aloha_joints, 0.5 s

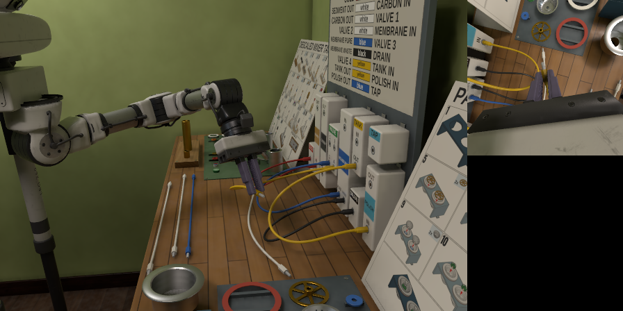R joints -47 92 76 111 -96 -72 -2, 743 -159 167, 23 -45 -86, -89 -46 0, 11. Torso joints 637. Base. Camera 659 -950 505, 5 95 -31, 100 -6 -4
[-0.826, 1.604, 1.323, 1.934, -1.673, -1.264, -0.039, 0.10, 0.637, 0.000, 0.000, 0.000]

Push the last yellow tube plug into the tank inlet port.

[-0.741, 1.786, 1.352, 1.779, -1.525, -1.298, -0.623, 0.00, 0.637, 0.000, 0.000, 0.000]
